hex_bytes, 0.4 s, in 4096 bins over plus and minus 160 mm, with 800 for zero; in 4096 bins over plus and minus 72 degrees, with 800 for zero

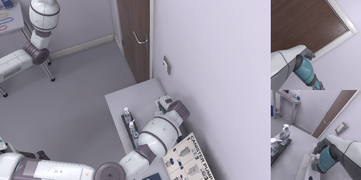R 103 1279 613, 0 100 0, -22 0 97, 27, tips 21 34 153, 34 82 155, 9 82 155. L -185 689 976, 86 1 -52, -52 2 -86, 119, tips 21 14 152, 30 -130 154, 6 -130 154. Camera 1458, -4 86 51, 100 5 0

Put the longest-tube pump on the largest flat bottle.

7FD7FF7E6800800800D7780C8077F77F67E37F78007F27F6800800801800800800000800800800800800800800800800
